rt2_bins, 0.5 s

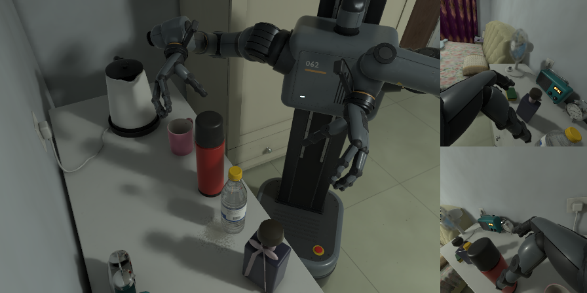R 350 -361 255, 44 68 -58, 84 -54 1, 96, tips 17 -14 121, 29 102 125, 6 107 125, -18 107 121. L 468 2 270, 45 -59 -67, -78 -63 3, 96, tips 17 13 122, 29 -105 124, 6 -107 125, -18 -107 121. Camera 1028 -38 809, -68 -23 -69, -32 95 0

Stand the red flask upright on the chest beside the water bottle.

1 128 128 128 128 128 128 0 128 128 128 128 128 128 128 128 128 128 128 128 128 128 128 128 128 128 0 128 128 128 128 128 128 128 128 128 128 128 128
